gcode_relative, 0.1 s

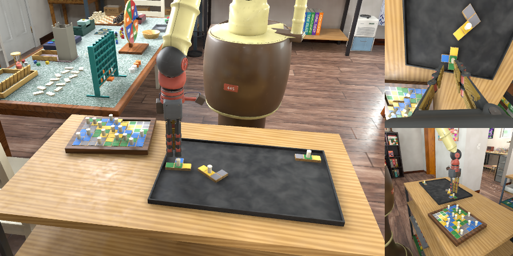R 659 -21 75, -1 -1 -100, 87 49 -1, 28. Camera 1436 409 668, -78 -37 -51, -43 90 0

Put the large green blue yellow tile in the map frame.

G91 G1 X1.2 Y5.0 Z-1.5 A-0.1 B0.0 C-0.3 S28.3
